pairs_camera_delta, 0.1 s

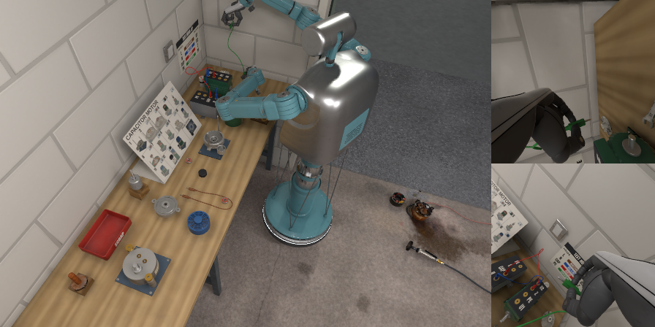R -72 -694 1682, -6 60 79, -98 -18 6, 1, tips 17 36 106, 19 57 107, 6 45 62. L -12 -502 1867, -68 -3 73, -53 72 -46, 1, tips 18 -34 107, 19 -55 109, 6 -45 62. Base. Camera 1323, 2 -61 -79

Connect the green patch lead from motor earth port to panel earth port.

R: position x=-11 y=+13 z=+12 rotation rx=+3.2 ry=-6.4 rz=-6.3 grip=-1 thumb thumb_x=+0 thumb_y=+9 thumb_z=-4 index index_x=+2 index_y=-10 index_z=-7 middle middle_x=+0 middle_y=+0 middle_z=+0 | L: position x=-21 y=+16 z=-24 rotation rx=+0.0 ry=-2.7 rz=-2.5 grip=-1 thumb thumb_x=+1 thumb_y=-16 thumb_z=-9 index index_x=+4 index_y=+16 index_z=-12 middle middle_x=+0 middle_y=-1 middle_z=-2
